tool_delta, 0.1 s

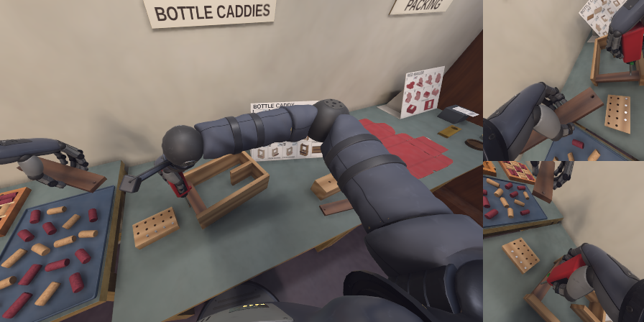R -192 391 271, 1 100 -2, -76 2 65, 36, tips 16 22 124, 21 74 125, 4 72 125, -12 69 122, -27 68 109. L -439 328 257, 1 100 0, -29 0 -96, 40, tips 15 -19 124, 21 -74 125, 4 -74 126, -13 -74 122, -28 -69 109. Base. Head -12 47. Camera 652, 0 73 68, 100 0 0

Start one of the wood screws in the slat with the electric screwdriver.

R540516516498500482485t501535487i499478494m501489496r501493498l500500500 L501500500500500500485t501481496i500510498m500507498r500503500l500500500 B500500500
